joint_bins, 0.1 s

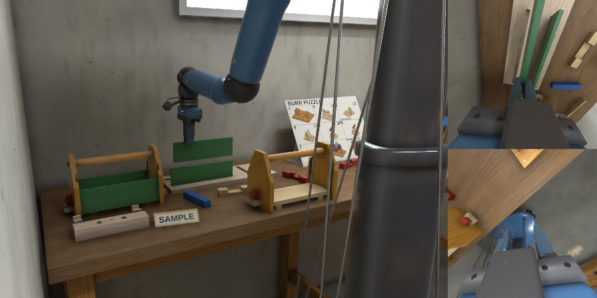R joints 3 -28 126 1 -90 5, 292 -222 157, 14 1 -99, -13 -99 -3, 46. L joints 27 18 79 -1 -96 -93, 501 435 159, 2 2 -100, -91 -41 -2, 9. Torso joints 845. Base. Camera -817 426 457, 97 -9 -24, -9 -100 0

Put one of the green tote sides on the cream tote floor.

128 128 128 128 128 128 126 120 117 150 128 118 136 1 128 128 128 128
